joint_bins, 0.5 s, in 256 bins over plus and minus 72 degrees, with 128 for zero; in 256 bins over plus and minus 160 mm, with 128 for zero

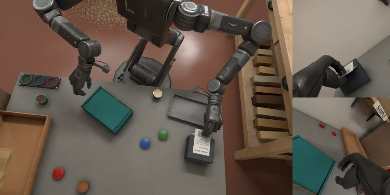R joints 87 19 -86 102 48 -90 85, 500 -4 130, 0 0 -100, 100 -6 0, 23, tips 15 28 125, 24 65 125, 6 65 125, -10 40 66, -21 39 60. L joints 102 120 -135 118 -57 -34 133, 336 575 82, 65 27 -71, -65 -27 -71, 6, tips 15 -35 125, 24 -55 126, 6 -57 125, -10 -40 66, -22 -39 60. Torso joints 283. Base. Camera 686 425 1009, -34 -18 -92, -56 83 4

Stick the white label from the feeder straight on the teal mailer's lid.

128 128 128 128 128 128 128 60 128 128 128 128 128 128 128 128 128 128 128 128 128 128 128 128 128 128 128 127 128 129 0 129 122 126 127 128 127 128 132 127 128 128 125 129 128 125 128 128 128 128
